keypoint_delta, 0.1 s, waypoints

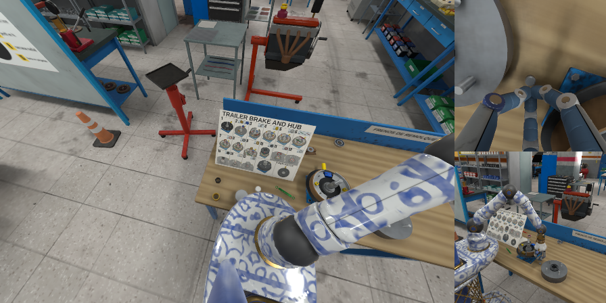R 603 726 169, 1 100 0, -89 1 45, 0, tips 0 -6 147, 7 4 147, -6 4 148. Base. Head 14 59. Camera 1598, 0 85 52, 100 0 0

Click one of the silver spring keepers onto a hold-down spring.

R501515500504501498496501502t500506497i494496497m507496497 B500500500
